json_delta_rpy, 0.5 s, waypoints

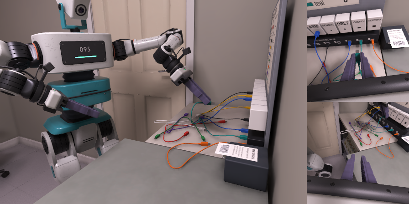R 362 -94 967, 13 83 -54, 99 -15 1, 19. L 588 282 973, 64 30 -71, 42 -91 -1, 15. Base. Camera 1013 -391 1193, -71 64 -27, 68 73 -4

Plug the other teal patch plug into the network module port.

{"right": {"position": {"x": 0.2, "y": -0.1, "z": 0.3}, "rotation": {"roll": 0.1, "pitch": 0.0, "yaw": 0.0}}, "left": {"position": {"x": 97.9, "y": -36.6, "z": -18.2}, "rotation": {"roll": -0.4, "pitch": -0.4, "yaw": -4.9}, "grip": 0.00}}
